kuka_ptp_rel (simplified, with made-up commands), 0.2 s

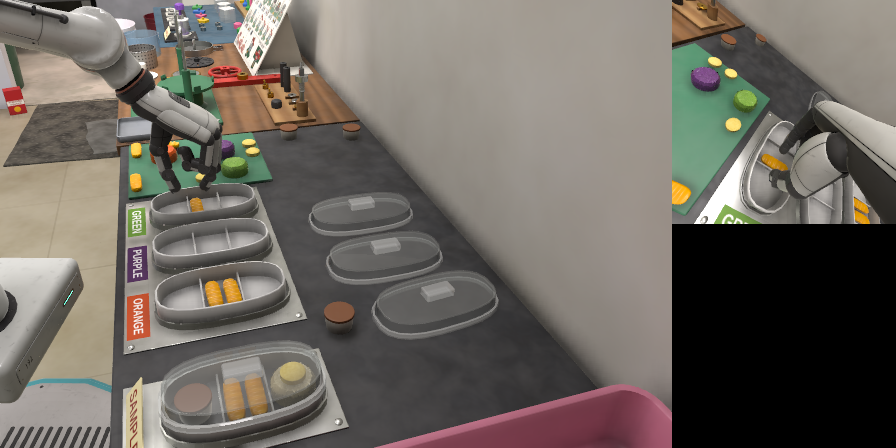R joints -35 -22 133 -26 45 15, 407 226 64, -9 -2 -100, 95 29 -9, 16, tips 21 40 177, 22 94 178, 9 61 102, -14 58 91, -30 54 83. Torso joints 320. Base. Camera 666 -704 563, 1 84 -54, 100 -1 1

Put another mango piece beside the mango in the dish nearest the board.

PTP_REL {A1 -6.92, A2 -3.49, A3 1.97, A4 -5.81, A5 2.17, A6 8.66}
GRIP(18.6)
SET_thumb({thumb_x -1.0, thumb_y 0.0, thumb_z 1.0})
SET_middle({middle_x 0.1, middle_y 0.3, middle_z 1.6})
SET_ring({ring_x 0.1, ring_y -1.0, ring_z 1.6})
